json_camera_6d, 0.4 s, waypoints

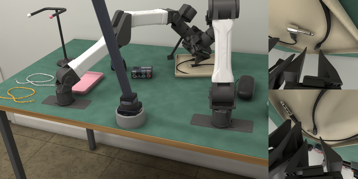R 273 -137 1450, -55 55 63, 23 82 -53, 41. L 292 -155 1522, 72 53 45, -30 -36 89, 41. Camera 1415, -8 -88 -47
{"right": {"position": [0.273, -0.137, 1.450], "rotation": [0.805, 0.148, 0.575, 0.225, 0.819, -0.527], "gripper": 0.041}, "left": {"position": [0.292, -0.155, 1.522], "rotation": [-0.633, 0.768, 0.099, -0.296, -0.358, 0.885], "gripper": 0.041}}

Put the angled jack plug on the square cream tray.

{"right": {"position": [0.285, -0.160, 1.384], "rotation": [0.827, 0.176, 0.534, 0.137, 0.858, -0.495], "gripper": 0.054}, "left": {"position": [0.240, -0.180, 1.500], "rotation": [-0.633, 0.770, 0.075, -0.305, -0.338, 0.890], "gripper": 0.055}}
